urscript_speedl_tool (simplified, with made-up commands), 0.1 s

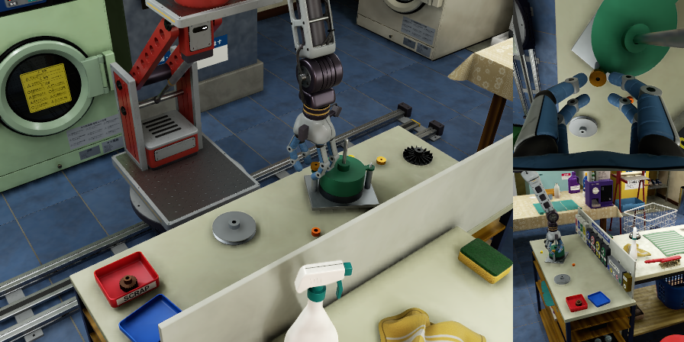R 135 813 1066, 0 100 0, 74 0 -67, 30, tips 18 -23 147, 18 23 147, -18 23 146, -18 -22 146. Base. Camera 911, 0 61 79, 100 0 0

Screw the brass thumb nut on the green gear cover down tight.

speedl(in_tool([0.005, 0.039, 0.000, 0.01, 0.00, -2.09]), a=5)
rq_move(194)
set_thumb([0.000, 0.000, 0.000])
set_index([0.000, 0.000, 0.000])
set_middle([0.000, 0.000, 0.000])
set_ring([0.000, 0.000, 0.000])
set_base([0.000, 0.000, 0.00])
